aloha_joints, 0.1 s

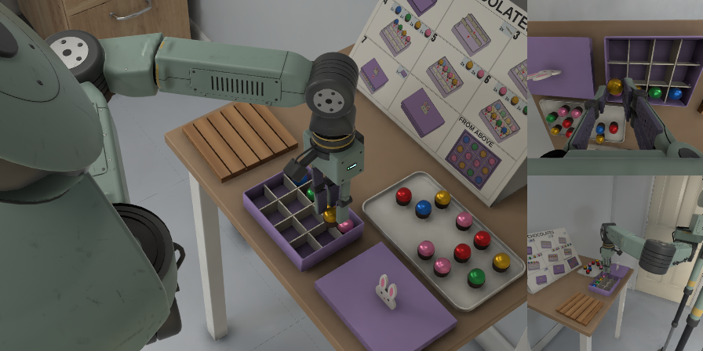R joints -78 97 85 123 77 85 134, 615 79 90, 1 -12 -99, -1 99 -12, 26. Torso joints 617. Base. Camera 99 -472 1054, 36 53 -76, 82 -57 0
[-1.355, 1.697, 1.475, 2.148, 1.341, 1.490, 2.333, 0.21, 0.617, 0.000, 0.000, 0.000]

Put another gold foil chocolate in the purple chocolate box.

[-1.377, 1.684, 1.484, 2.172, 1.343, 1.486, 2.333, 0.20, 0.617, 0.000, 0.000, 0.000]
